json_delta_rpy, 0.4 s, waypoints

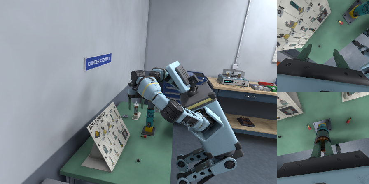R 448 39 269, 1 -1 -100, -2 -100 1, 14. L 522 311 314, -1 1 -100, -87 -49 0, 72. Base. Camera 328 1367 755, 17 -94 -30, -98 -19 7

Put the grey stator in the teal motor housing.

{"right": {"position": {"x": 0.2, "y": 0.2, "z": -46.8}, "grip": 0.16}, "left": {"position": {"x": -0.3, "y": 0.0, "z": 0.2}}}
